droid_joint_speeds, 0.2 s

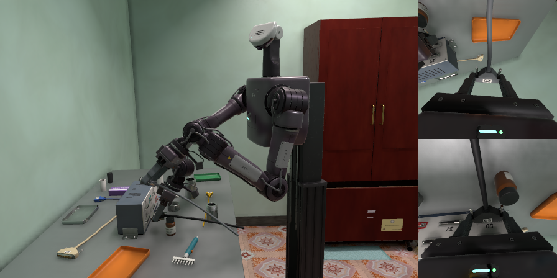R joints 60 -7 -79 60 -70 -61 151, 547 100 64, 49 -10 -86, 20 98 0, 67. L joints 9 -1 12 123 -34 -83 -4, 567 260 252, 73 4 -68, 29 89 36, 54. Torso joints 775. Base. Camera 546 1243 566, -17 -97 -19, -98 18 -3

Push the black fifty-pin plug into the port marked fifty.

[-0.03, -0.02, -0.10, -0.11, 0.24, 0.06, -0.19, 0.48, 0.01, -0.02, 0.02, 0.00, -0.01, 0.00, -0.02, 0.60, -0.002, 0.000, 0.000, 0.00]
